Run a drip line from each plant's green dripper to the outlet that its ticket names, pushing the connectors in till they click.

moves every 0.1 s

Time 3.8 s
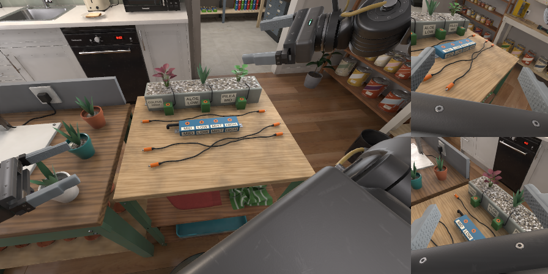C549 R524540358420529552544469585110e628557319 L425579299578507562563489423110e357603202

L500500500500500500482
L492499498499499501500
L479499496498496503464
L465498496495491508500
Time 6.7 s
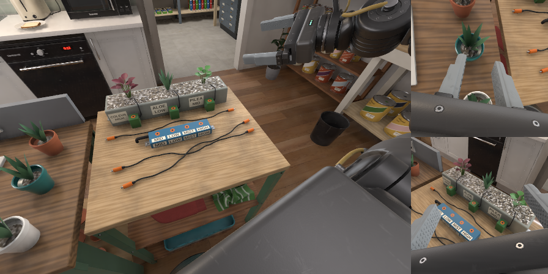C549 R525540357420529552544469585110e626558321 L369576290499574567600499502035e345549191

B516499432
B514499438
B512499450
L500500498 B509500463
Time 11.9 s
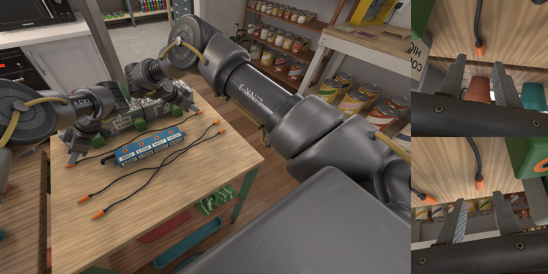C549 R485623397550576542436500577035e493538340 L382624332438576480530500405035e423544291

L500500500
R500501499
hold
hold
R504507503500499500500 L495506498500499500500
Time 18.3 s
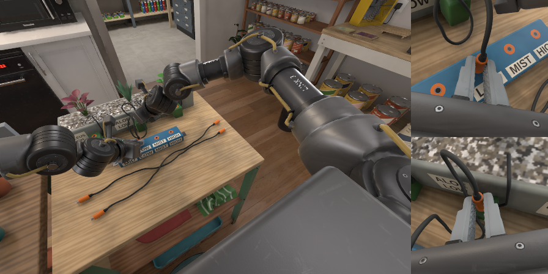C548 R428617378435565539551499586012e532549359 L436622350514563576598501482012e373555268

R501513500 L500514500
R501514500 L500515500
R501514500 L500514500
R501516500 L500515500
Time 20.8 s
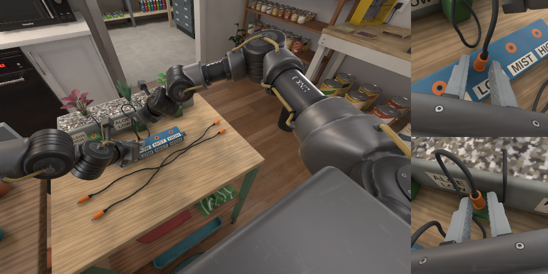C549 R430617377434563540552500586021e535550359 L435622347514562577598500482026e372556266

R536484489504499495500 L495486469498500508500
R545484490508498490500 L495486464496499515500e515459512
R545489495514495480500e505463496 L496488467492499524500e544442531
R541495501518492470500e482457491 L496492473487499531500e570439543
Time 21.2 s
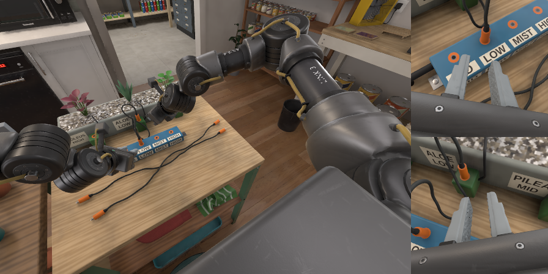C549 R446611373442568545547483586021e543540359 L434617334501568573597518482026e377541270

R538497506518490464500e471458488 L493493477482500533500e584437538
R539498508516488462500e471463486 L491494476479501532500e588437526
R541497509512486461500 L488493473475502530500e574448512
R544497509509484461500 L486493469472503527500e553467505
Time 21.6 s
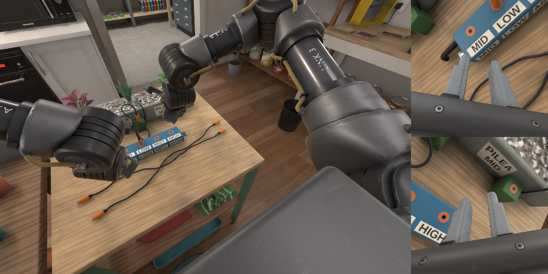C549 R463610376471579555513447584021e533524354 L430614324469579553580552469026e409517281

R543497509506483462500 L482495465470505522500e535475499
R540498509504482461514 L478496462468506518509e527477496
R538498506501481461500 L478495462466507514500e518484496
R536498504499481461500 L481495462464507511500
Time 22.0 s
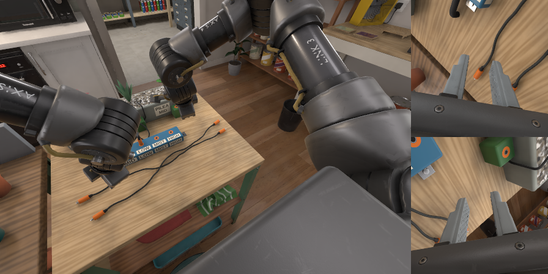C549 R479610379501583556462448577035e527517350 L422612309450584520562551440035e420509280

R534498503496482462500e472485484 L487496465463507508500
R533500503493483463500e469488483 L493499470463507504500
R536504503491486467500 L501505474466506499500
R538511503491489473500 L509511478471504496500
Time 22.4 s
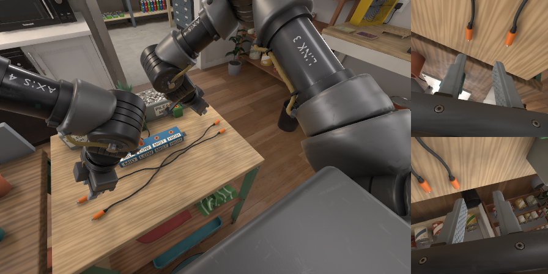C549 R494610381530580553426484565035e517513345 L419612296445582483551517416035e425511282

R533522504494494483500 L513519486481502497500
R523528503 L513525493
R512527501 L508524496498500499500
R504521500500500500500 L503518497
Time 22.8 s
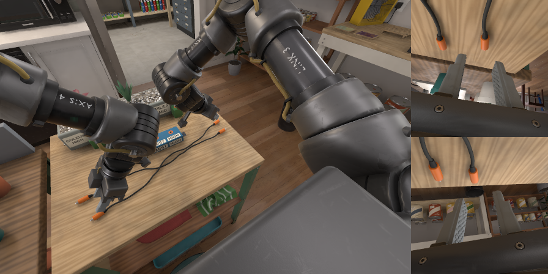C549 R504620381538577550421499561035e516521348 L423621292447579470550500413035e428520286

R501512499 L500510499
L500504500
hold
hold
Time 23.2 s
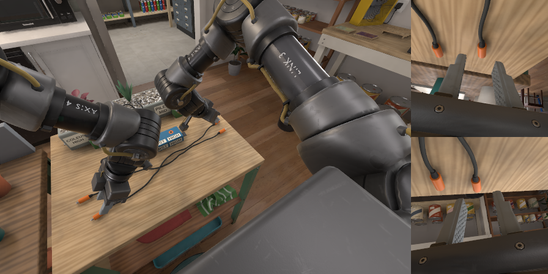C549 R505623381539577550421500561035e516523349 L424624292448580470550500413035e428522287

R504507504 L495506496
R508514507500501500500 L490513492
R509518508 L489517491500501500500
R507517507 L491516493
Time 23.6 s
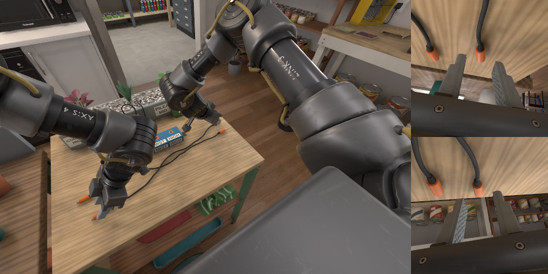C549 R507627384539577550422500562035e518527351 L421628289447580470550500413035e425525288

R505514505 L493512494
R504509504 L496509496
R502504502 L498505498
hold
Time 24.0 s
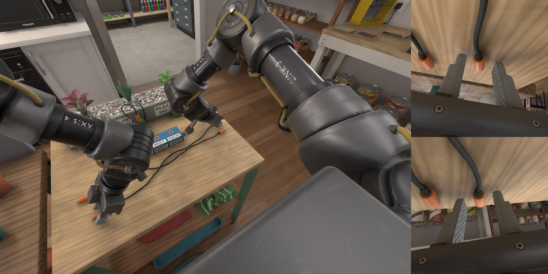C549 R509632386539577550421500562035e518531352 L419632288447580470549500413035e423528288

hold
R500500499500500500465 L500500500500500500465
hold
hold
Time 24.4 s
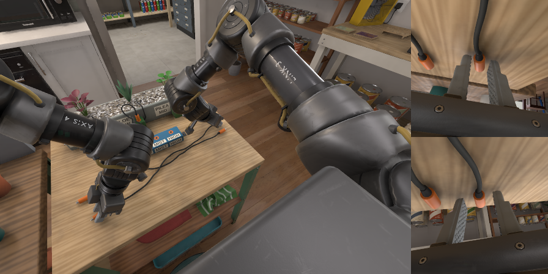C549 R509632385539577550421500562028e518531352 L419632288447580470549500413016e423528289

hold
hold
hold
hold
hold
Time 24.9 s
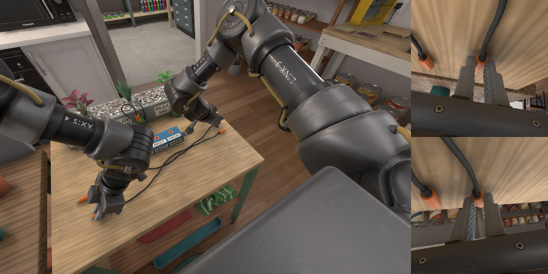C549 R509632385539577550421500562013e518531352 L419632288447580470549500413013e423528289

R497487498501501502500 L503487502501500501500
R494473496502503505500 L505474505505499502500
R491464494506508516500 L507466510517497503500
R489464492511513528500 L507466516529494504500e501463485
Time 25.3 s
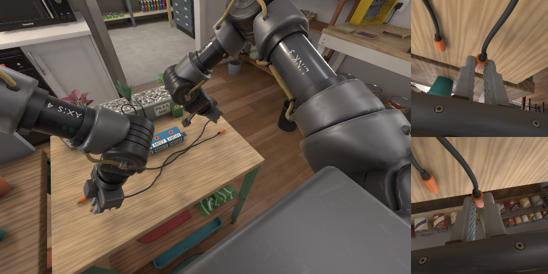C549 R506621384531580552428484567013e523523351 L421622291445582482551516416013e424520286

R487467491511517535500e543471499 L506471522537491502500e498466484
R485472491508519538500e544477499 L506477526539490498500e494473486
R480477492505520539500 L505483529539489492500e487481488
R476482494502521539500 L505487531538489488500e483487490
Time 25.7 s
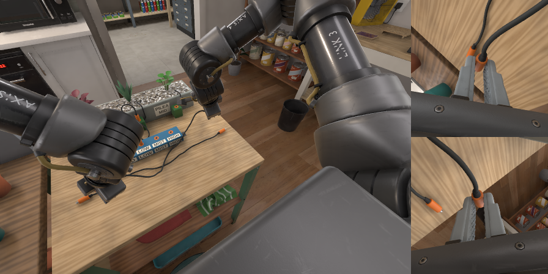C549 R499610380501582557469446578013e540513351 L423613302450584520565552445013e421509280

R473486500499520539500e545515508 L504489532537490483500e477493490
R472490506497519540500e548527511 L503491533536492480500
R474495511494518540500e548530509 L503494535534493476500
R474497513491516540500 L502497536530495472500
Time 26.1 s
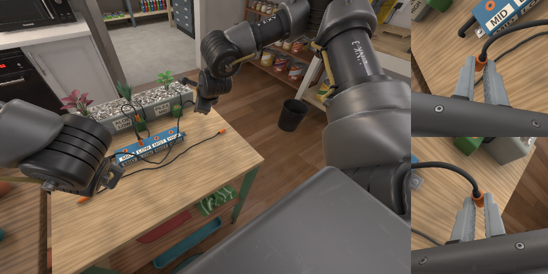C549 R487606383470578556524450583013e558521354 L425609316470577557586548480013e409508276

R474499514488514539500 L500499531526497467500
R474500516485512538500 L499500525522499465500
R470500520483510534500 L497503528517500468500
R466502524484507528500 L494506534512501473500e425575452
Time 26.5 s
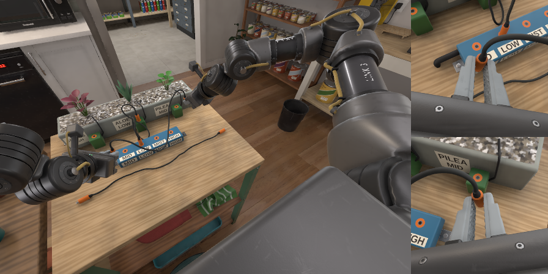C549 R476606390442567547555489583013e575537356 L425610328501565576599508491013e373528263

R465509525490503516500 L494513536507502484500
R469517522e474514508 L496519533
R478520515500499501500e475512507 L500521524
R487519509e484510504 L502519514
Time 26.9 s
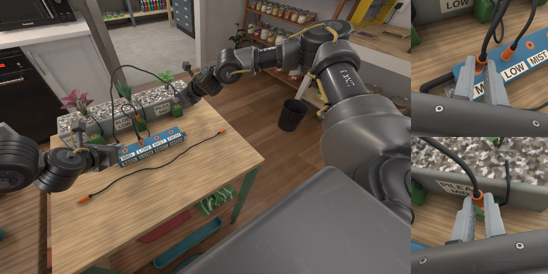C549 R465612398437564544557499582013e568544358 L423617340509561579599499490013e364546257

R494512503 L502512506
R498505500
hold
R500501499500500500500
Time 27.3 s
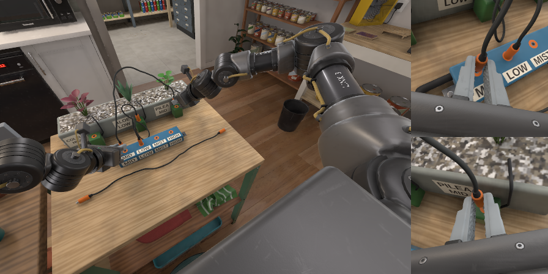C549 R464614399437564544556499583013e566546359 L423619341509561579599499490013e365549258

R500500500
R500500500
hold
hold
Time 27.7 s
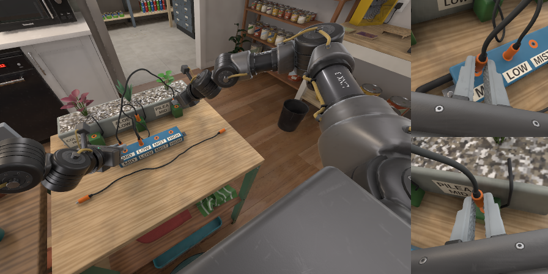C549 R464614399437564544556499583013e566546359 L423619341509561579599499490013e365549258

hold
hold
hold
hold
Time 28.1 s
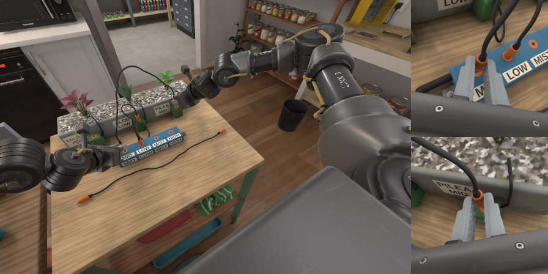C549 R464614399437564544556499583013e566546359 L423619341509561579599499490013e365549258

hold
hold
hold
hold
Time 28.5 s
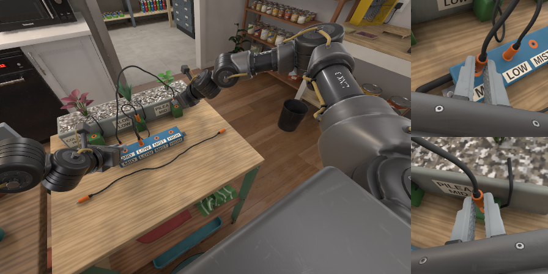C549 R464614399437564544556499583013e566546359 L423619341509561579599499490013e365549258

hold
hold
hold
hold
R502498501 L500499500
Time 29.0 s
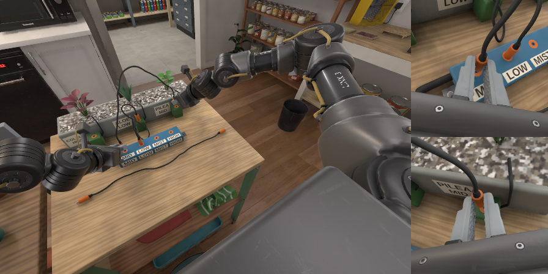C549 R464614399437564544556499583013e566546359 L423619341509561579599499490013e365549258

R504496502 L501498500
R504496502
hold
hold
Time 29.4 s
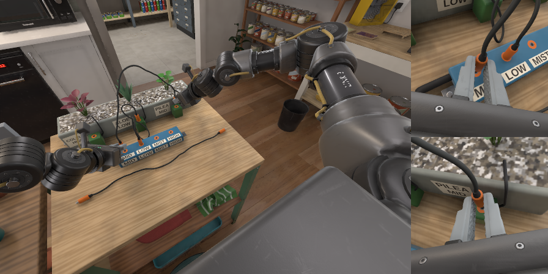C549 R465613399437564544556499583013e567546358 L424619341509561579599499490013e365549258

hold
R500503500 L500502500
R500506500 L500506500
R500509500 L500508500
R500509500 L499508500
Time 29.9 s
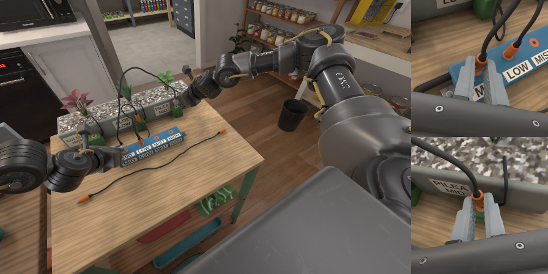C549 R465615399437564544557499582013e567547359 L424621341509561579599499490013e365550258

R500508499 L499508500
R500507499 L500509500
R500509500 L500510500
R500511500 L500512500
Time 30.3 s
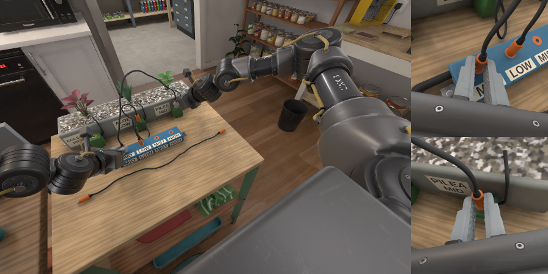C548 R464617400436563545557499582013e566549359 L423623342508560580599499490013e364553259

R500513500 L500512500
R500515500 L500513500
R500517501 L500515500
R500517501 L500517500
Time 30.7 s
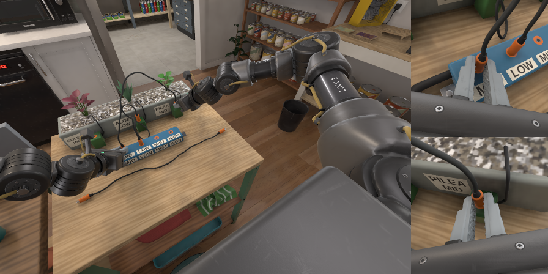C548 R464619400436561546557498582013e566551360 L423623342508558581600499490013e364555259

R501517500 L500518500
R499503503499500500500 L499502503499500500500
R499503503499500499500
hold
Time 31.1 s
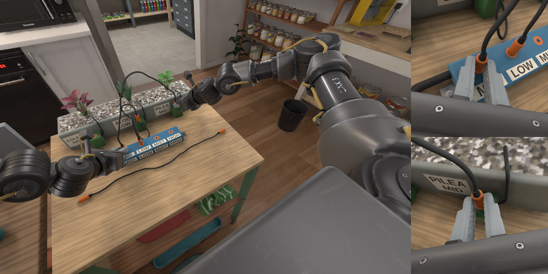C549 R464618400435561545557499582013e567551359 L423623342508558581600499490013e364555257

hold
hold
R499501502 L499501503
R499500502 L499499503
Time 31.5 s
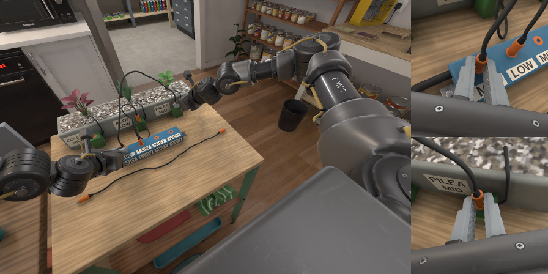C548 R464619400435561546557499582012e567551359 L423623342508558581600499490013e364555258

R499499502 L499498502
R499498502 L499497502
hold
hold
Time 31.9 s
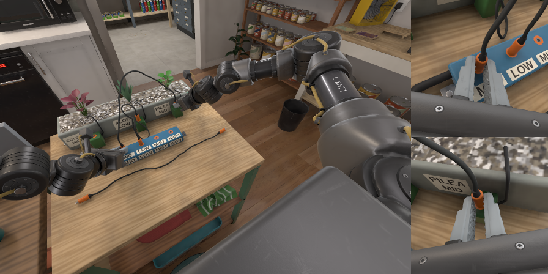C549 R464619399436562545557499582013e567550359 L423623341508559580599499490013e364554258

R500498502501500500510 L499497501501500500513
R501498501501500501508
R502498501 L499497499
R504499497 L500499495
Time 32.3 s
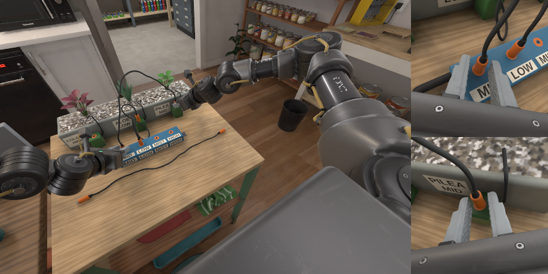C549 R465618400435561545557499582022e568551359 L423622341509559580599499490026e364554257

R511493492 L498495487
R520488485501500498500 L496489478500499502500
R527486480507499489500 L497487472495499513500e513462513
R530487478513497478500 L497488472490499525500e544436541
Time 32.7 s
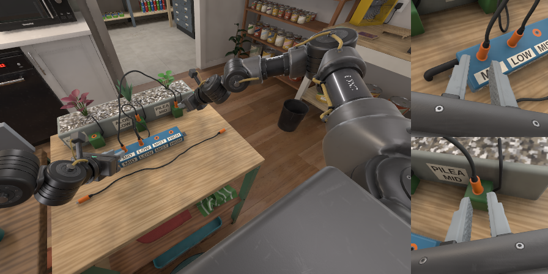C549 R472614394439563548556492582021e574547357 L422619333504561579599506491026e364548257

R527491481515494469500 L495489478485500533500e573426556
R523495485514492463500e455453501 L492491483481501535500e586435551
R521495487512490460500e442452498 L489492484476502534500
R521495486509488459500 L487492482472503531500e570457522
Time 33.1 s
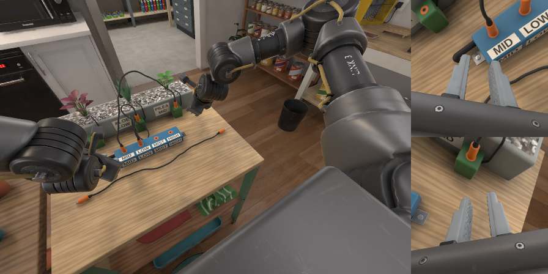C549 R482612387466576556533454582021e560530356 L420616325475574562587546481026e392522275

R522495484505486458500 L486492479469505528500e557464512
R524496485502484459514 L485492477467507524509e541476506
R528497486499483459500 L481494474464509520500e524486502
R530499487496482460500e460479486 L476495472463509516500e514492501
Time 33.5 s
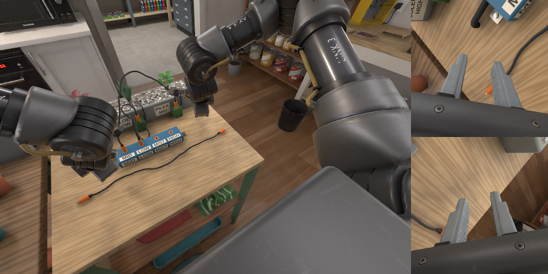C549 R492610381500583556483445582034e540518353 L413613316451582529564556448035e409512278

R533499489493482460500e463480485 L475497471462510511500e518491501
R536500490491482461500e467488488 L478498473461510508500e522494504
R533505488488484463500e463493487 L486502477462509503500e521505509
R526512485485486467500e458500487 L495508484465508499500
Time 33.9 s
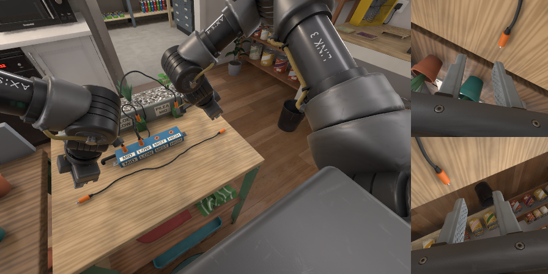C549 R506611376531581550440476576035e526512348 L405612305443582491549525417035e417510280

R512519482488491477500 L504517492474505498500
R502525480493496488500 L510523498484503498500e514531517
R499526486 L511523500
R500522493499500499500 L506520500498500499500
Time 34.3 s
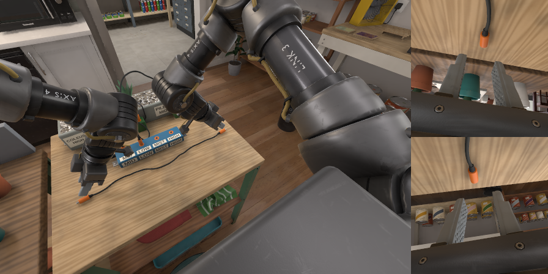C549 R509620369545578544431500572035e514518346 L408621303445579473545501411035e423521286

R500513498 L502512500
R499504499 L500504500500500500500
hold
hold
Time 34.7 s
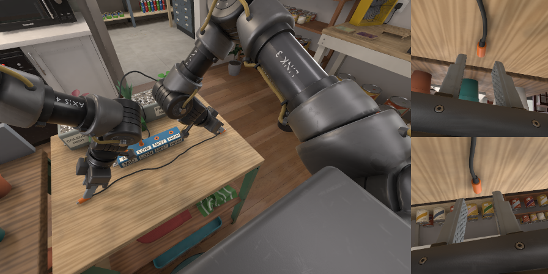C549 R509624369545578543431500572035e513521347 L408624303445579472545500411035e423524287

R505507503500499500500 L496506497
R509514506 L491513494500501500500
R510517507 L488517492
R509515506 L490517493
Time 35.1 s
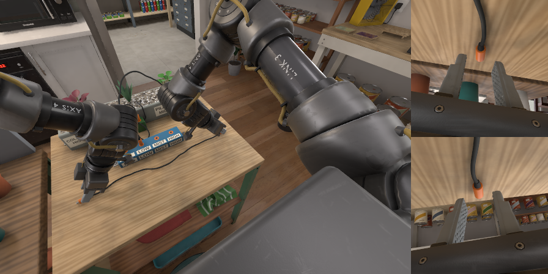C549 R512628371545578544430500572035e514525348 L405628301445579473544500410035e420527287

R506513504 L493513495
R504509503 L495509497
R502504502 L498505499
hold
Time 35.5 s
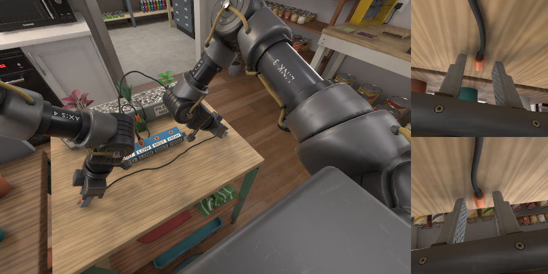C549 R514632372545578544430500572035e515528350 L403632299445579473544500410035e418530288

hold
R500500499500500500465 L500499500500500500465
hold
L500500500
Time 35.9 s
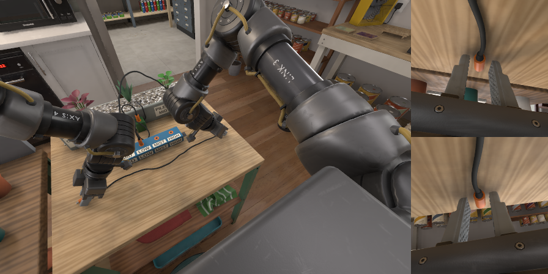C549 R514632372545578544430500572019e515528350 L403632299445579473544500410019e418530288

R500500500
hold
hold
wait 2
R497487498501500501500 L502487502502500500500
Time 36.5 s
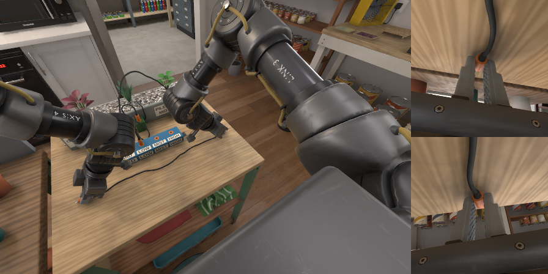C549 R514632372545578544430500572013e515528350 L403632299444579473544500410012e418530288

R494474496503502504500 L504473505505499501500
R489466493508507514500 L503463510517495502500
R484468490512511525500 L501463515529491503500
R480472489513515532500e529470496 L498467521537487501500
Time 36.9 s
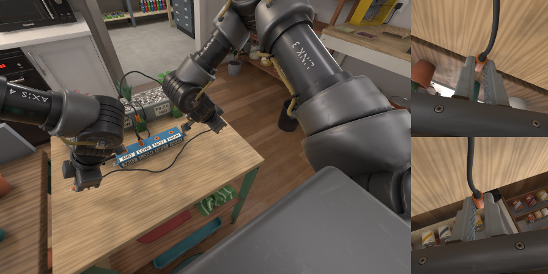C549 R508619369530581550442474577013e521517348 L404618305444582492551527419012e415517283

R478478489511517535500e528477497 L496474525539485497500
R474484491508519537500e527485499 L493479528540484492500
R469488494506519538500e524493502 L491482530539484489500
R464491498503519539500 L491485531538484485500
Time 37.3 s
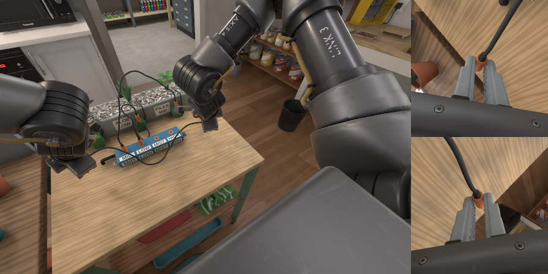C549 R497612366499583555487445583013e532510348 L401609317451583527572556458012e403508274

R462493502501518539500e529516513 L491487531537486482500
R463495504498516539500e535526517 L492490531535488478500
R465497504495514540500 L493493531534490474500
R469498501491512540500 L493497530531491470500e435532461
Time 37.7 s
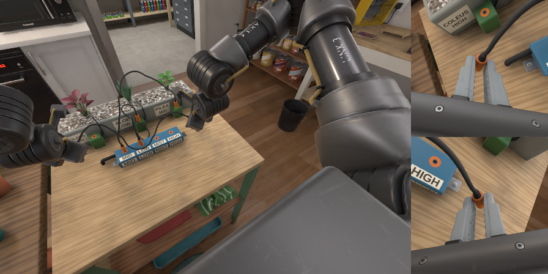C549 R482610367466576555536456582013e545518353 L398605329470574560592539498012e382512262

R473499497488510539500 L492499529527494468500e435544456
R474499492486507536500 L490501536521496471500e447549463
R473501488485505530500 L488505542515498476500e465548477
R472509493490502519500 L490513542508500486500e486538497
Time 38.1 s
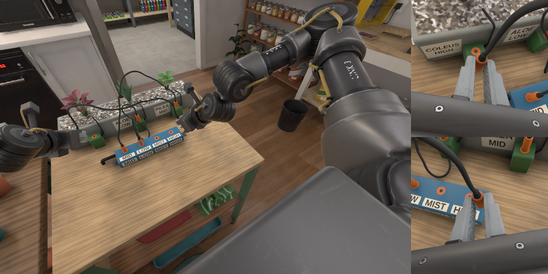C549 R471610363439564546557495582013e565536358 L393606345492563577600500510012e362530249

R471518500 L492519536e501527512
R477521503 L496522526e507520517
R486519503 L498520516e505517512
R495511502 L501513506e502510505
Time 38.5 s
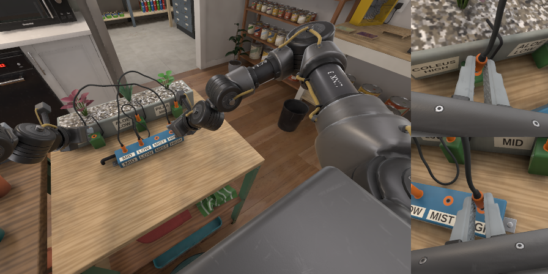C549 R463618364437563545557498582013e561546359 L392614354494562578600498509012e363539254

L501504501e501503502
hold
hold
hold
